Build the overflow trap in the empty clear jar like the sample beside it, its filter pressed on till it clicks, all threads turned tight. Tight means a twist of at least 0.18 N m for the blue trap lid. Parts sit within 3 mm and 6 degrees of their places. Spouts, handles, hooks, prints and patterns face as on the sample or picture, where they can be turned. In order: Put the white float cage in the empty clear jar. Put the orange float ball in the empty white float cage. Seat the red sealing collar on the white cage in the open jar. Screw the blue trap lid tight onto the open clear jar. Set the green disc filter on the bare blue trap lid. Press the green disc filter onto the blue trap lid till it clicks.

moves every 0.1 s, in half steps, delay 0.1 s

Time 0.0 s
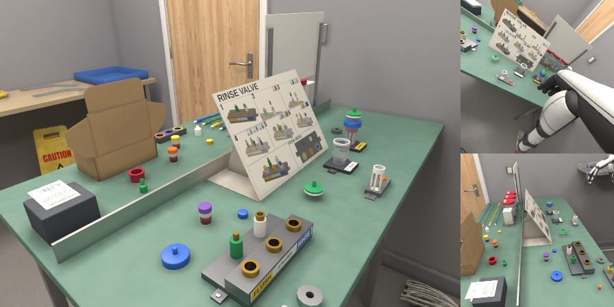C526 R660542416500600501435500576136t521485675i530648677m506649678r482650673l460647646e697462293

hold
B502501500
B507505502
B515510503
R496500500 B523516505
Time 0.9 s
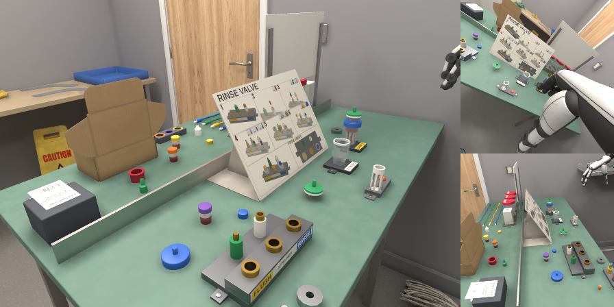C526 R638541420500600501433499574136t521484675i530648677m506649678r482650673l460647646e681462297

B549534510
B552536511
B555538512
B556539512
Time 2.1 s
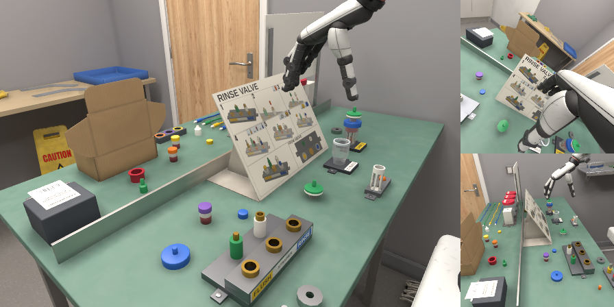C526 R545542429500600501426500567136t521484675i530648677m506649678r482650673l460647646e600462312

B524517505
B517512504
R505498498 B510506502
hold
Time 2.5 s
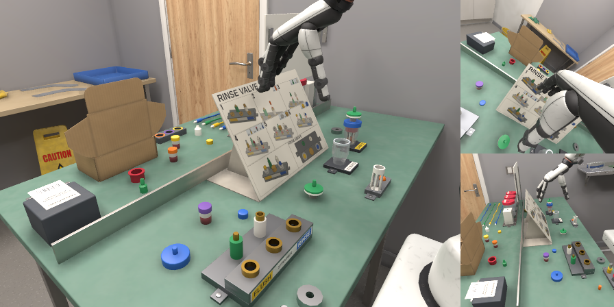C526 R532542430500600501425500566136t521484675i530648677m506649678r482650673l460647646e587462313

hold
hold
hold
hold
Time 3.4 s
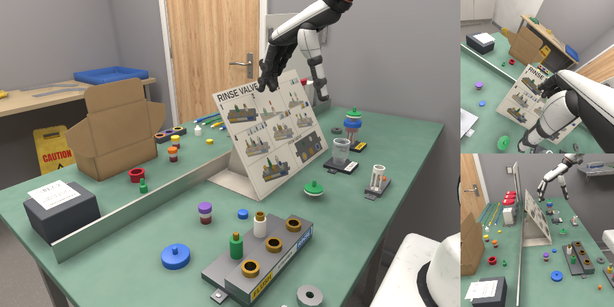C526 R532542430500600501425500566124t521485675i526648677m506611671r482623673l461635651e586462313

Rm502483463r503471441l506451435
Rm501496487r501496475l502489457
Rm500498492l501502482
Rt500501500i499500500r500501494l501501493
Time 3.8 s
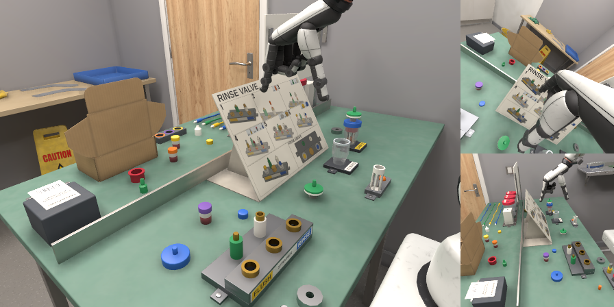C526 R532542430500600501425500566098t521484675i522643678m509563612r486556600l469554592e586462313

R512508499500498500500t500507501i500495500l500501495
R525520499500496500500t500512501i500490500
R544538497500492500500t500516501i500489500
R560552496500490500500t500513500i500490499
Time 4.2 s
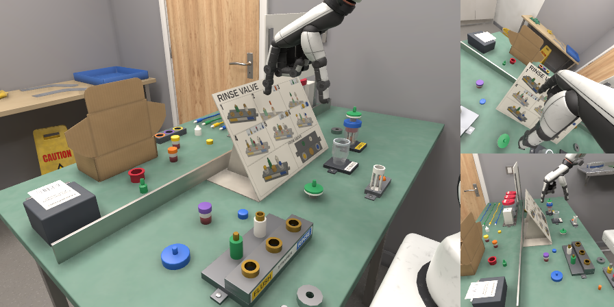C526 R535544430500600501424500565087t522491676i521637678m508562605r486557594l470555585e586462313

R569560496500488500500t500513500i500489500
R572564495498486499500t500513500i500488500
R574566494498484499500t500513500i500487500
R574568494498482499500t500511500i500488496
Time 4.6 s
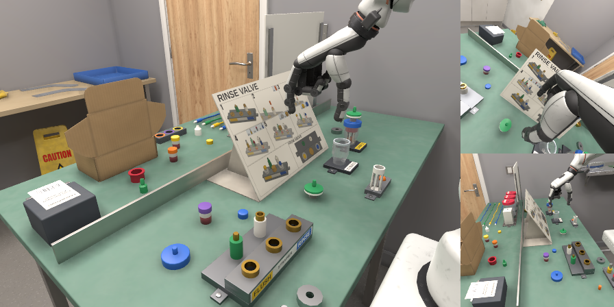C526 R549556429500600501418499557062t522509677i522623678m508562605r486557594l469555585e584461316

R573564496500484500500t500509496i500488488
R576566495499484497500t500509490i502488479
R579564494499484497500t501510483i502490483
R576562495499484497500i501497491
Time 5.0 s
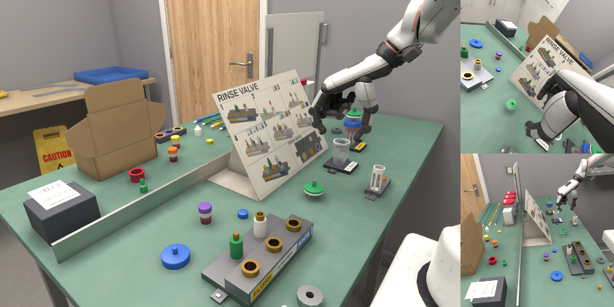C526 R566572428499600501411499546039t522523673i522605666m508562605r486557594l469555585e584461327

R578558496499484497500t500504490i500498498
R578554496499486497500t501506493
R569542496499490497500t501513493i501492497m500500498r500500497l501500498
R554528495499492497500t501502498i500499500m501500500r500500499l501500500
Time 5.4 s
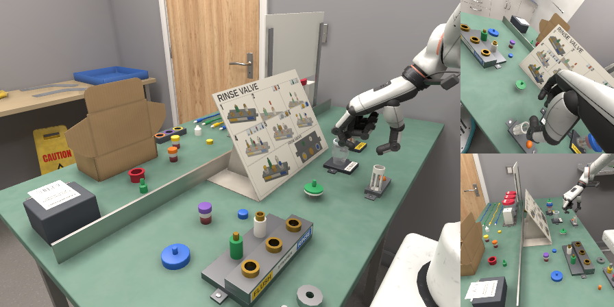C526 R583585427499600500407499536029t523531657i523600656m508562605r486557594l469555585e589463340

R537516498t500503501i501494498m500500499r500500499l501500499
R519510498t500495501i499504501m500500501r500500501l500500501
R507504499m500500501
hold
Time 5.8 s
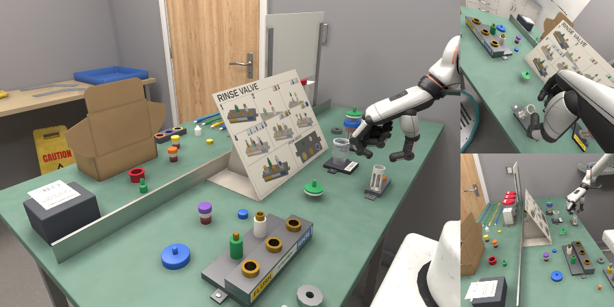C526 R592590427499600500405499532021t523536655i524595655m509562604r486557593l470555584e593464345

Ri500501501
R498498499500500500500
hold
hold
R497512496t500502500
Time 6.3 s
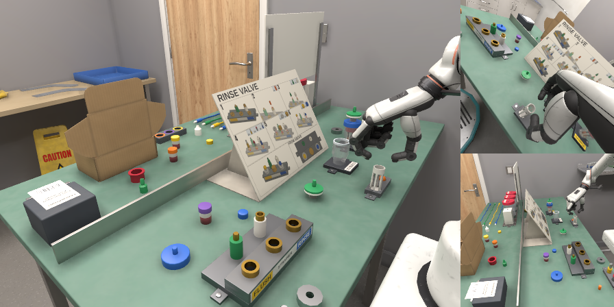C526 R592590427500600500405500532026t524533654i524599657m509562605r486557594l470555584e593464345

R495524493t501509499i501494498m500500498r500500499l501500499
R495526493t500504500i500498500m500500501r500500501l501500500
R496524496t501507498i501494498m500500499r500500499l500500499
R499520497t501513495i502487495m500500496r500501496l500501497
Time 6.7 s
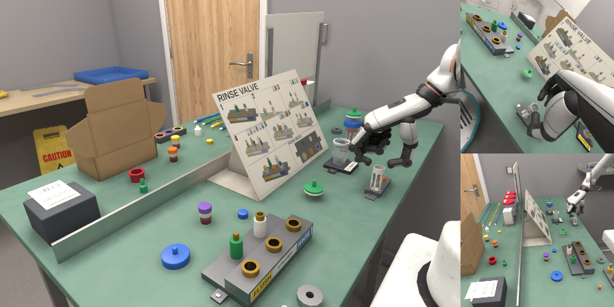C526 R592594426500600500405500532018t524539654i524596656m509562605r486557594l470555584e593465347

R498514499t500501500i500497500m500500499r500500499l500500501
Rt499494502i499504502m500500502r500500502
Rt499491504i498508504r500500503l500500502
Rt500494502i499505502l500500501
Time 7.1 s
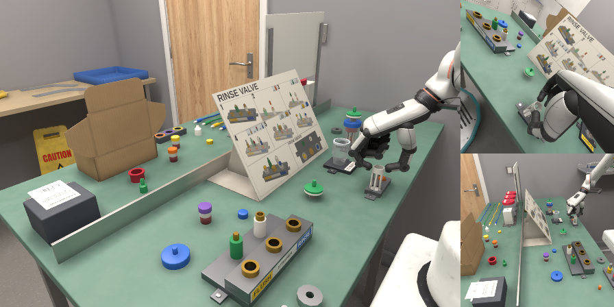C526 R591597426500600500405500532016t524540654i524594656m509562605r486557593l470555584e594465349

Rt500498500i500501500
hold
Rt500501500l501500500
Rt500501500
hold
Rt500503500i500497500
Rt500505500i500495500
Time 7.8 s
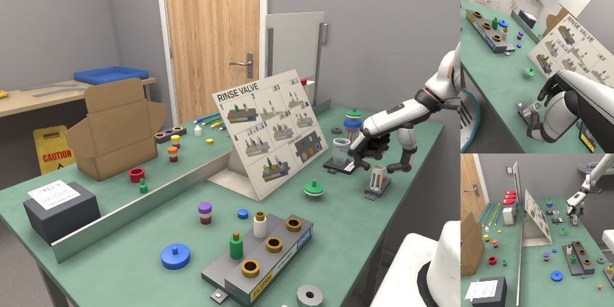C526 R591597426500600500405500532020t524537655i524596656m509562605r486557594l470556585e594465349

hold
Ri501495500
Ri501495500
Rt500501500
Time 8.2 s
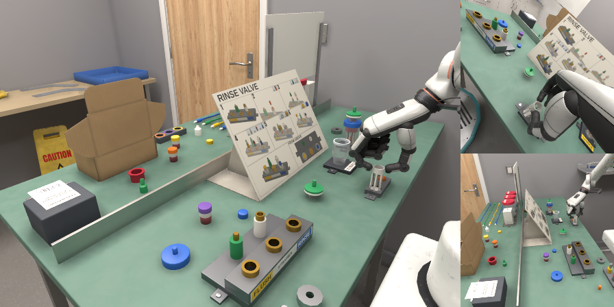C526 R591597426500600500405500532013t524542655i525590656m509562605r486557594l470556585e594465349

Rt500502500i500495500
Rt501500499i500499499r500500499
Rt500503498i500497498m500500497r500500497l500500497
Rt501505497i501495497m500499495r500500496l501500496
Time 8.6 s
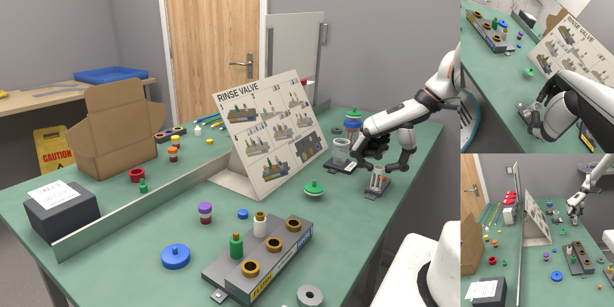C526 R591597426500600500405500532012t524542655i525588657m509562605r486557594l470556585e594465349

Rr500500496
R501492498t501506498i501494498m500500495r500500496l501501496
R500482500i501494498m500500495r500500496
R499472502r500500496l501501497
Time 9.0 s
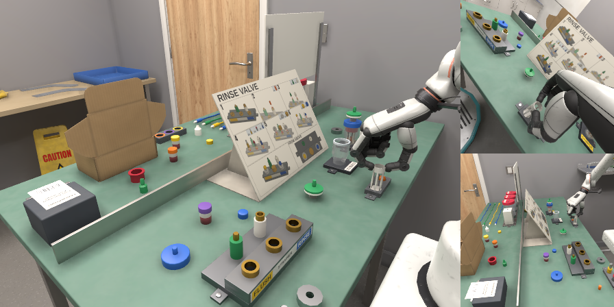C526 R591596426500600500405500532010t524543654i525587656m509561599r486557588l470556580e594465348

R497462505m500500496r500501496l500501497
R494444517i501494498m500500496r500501496l500501497
R489426530
R487418545m500501496r499501496l500501497
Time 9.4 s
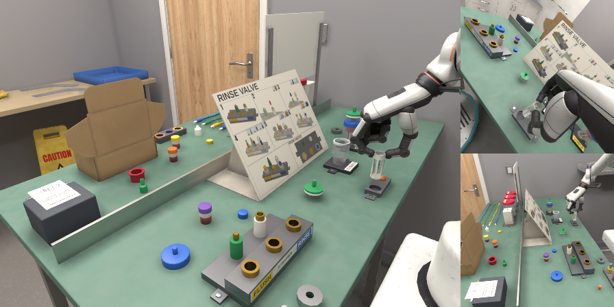C526 R591585429500600500405500532010t524543654i525587656m509561594r486558584l470558576e592464344

R483420556
R477434573
R473456585m500502498r500502499l500501499
R472480593
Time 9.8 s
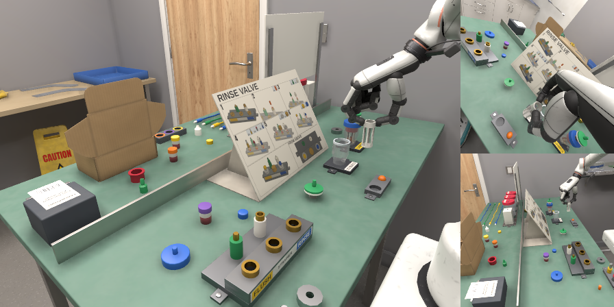C526 R586570443500600500405500532010t524543654i525587656m509562590r486558581l469559573e591464346

R469496594
R473506581t500506499r499502499
R481510562
R489512537
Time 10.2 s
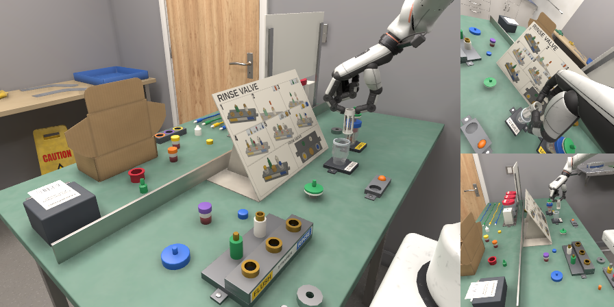C526 R580569462500600498405501532011t524543654i525587656m509564589r486561580l469560573e592469361

R494510517
R497506505
hold
hold
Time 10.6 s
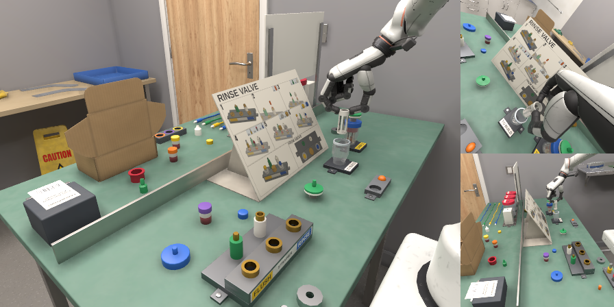C526 R579571466500600499405500532011t524543654i525587656m509564589r485561580l469560573e592472365

hold
hold
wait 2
R502496496
hold
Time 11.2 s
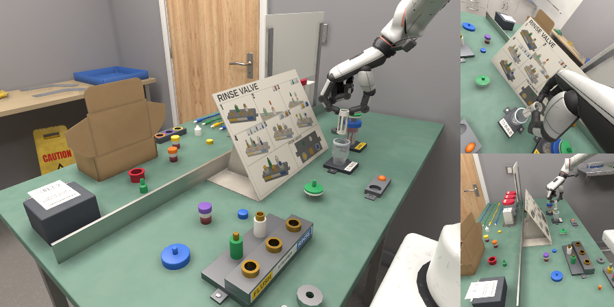C526 R579571466500600500405500532011t524543654i525587656m509564589r485561580l469560573e592472365

R499498497
hold
hold
R501514494
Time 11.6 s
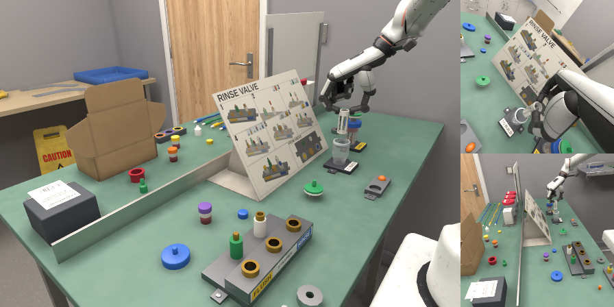C526 R579570466500600500405500532011t524543654i525587656m509564589r485561580l469560573e592472365

R503530490498500499500
R502544492
R501548494498500499500
R500552496
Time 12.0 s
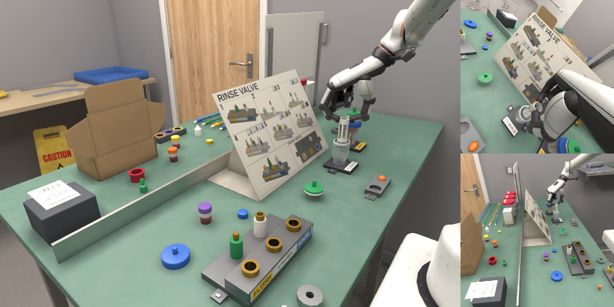C526 R580578464500600499405501532011t524543654i525587656m509564589r485561580l469560573e593472367

R499550497
R499542497
R499532497
R499522497
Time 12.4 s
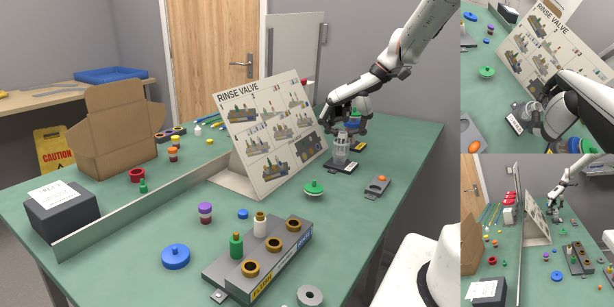C526 R580588464500600498405501532011t524543654i525587656m509564589r485561580l469560573e593475371

R499514497
R499506497t501507498i501493498
Rt501504499i501496500
Rt500499502i499502503m500498517r501496514l501496512
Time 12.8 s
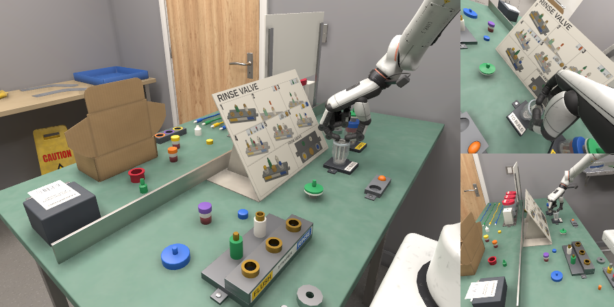C526 R580592464500600498405501532002t525549653i526580654m509564589r485561580l469560573e594476372

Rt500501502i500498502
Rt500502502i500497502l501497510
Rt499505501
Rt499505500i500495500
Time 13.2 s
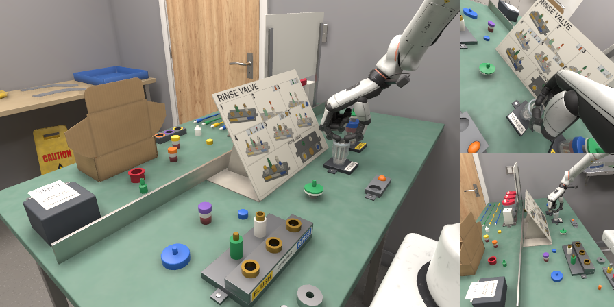C526 R580592464500600498405501532000t525551655i526578657m509562605r486557593l470555584e594476372

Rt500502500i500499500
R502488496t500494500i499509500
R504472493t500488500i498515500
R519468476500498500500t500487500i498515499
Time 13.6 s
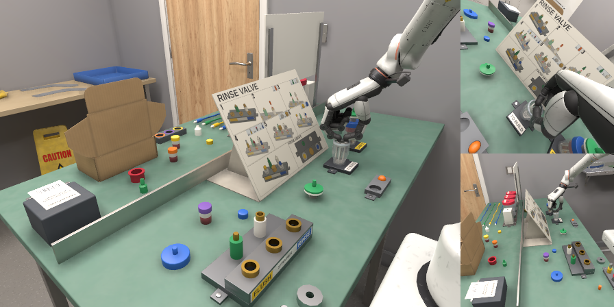C526 R580590464500600498405501532000t524551655i526581657m509562606r486557593l470555585e594476372

R541482449500492500500
R559498431502488501500
R564508425502486501500i500501500
R561526427500486500500
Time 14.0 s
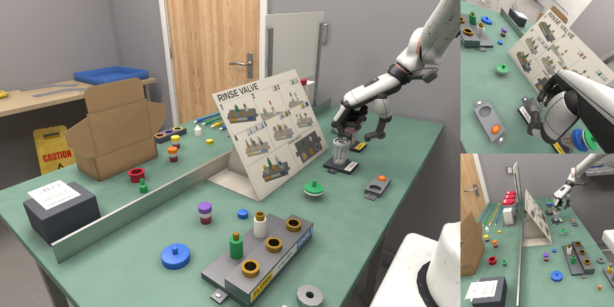C526 R590587453500600500403500526016t524540655i524592656m509562606r486557593l470555585e595472365

R553550435498486499500
R540562451497488501500
R527556464497490501500
R518540478
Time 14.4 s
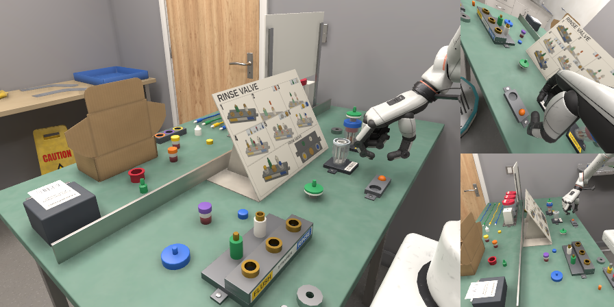C526 R600598440499600501401499517016t524540655i525592656m509562606r486557593l470555585e600472363

R509524487499498497500
R504512491
hold
hold
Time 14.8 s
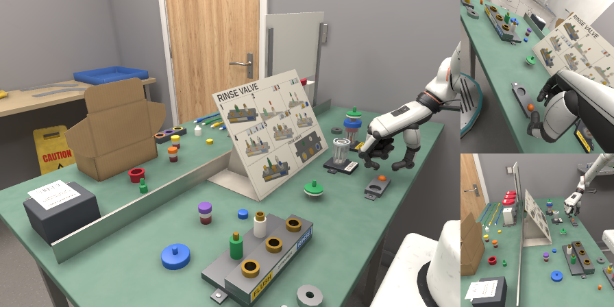C526 R602603438500600500401500515016t524540655i525592656m509562606r486557593l470555585e602474365

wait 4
R498498499
hold
hold
R496502498t500502500
R493512496i500499501
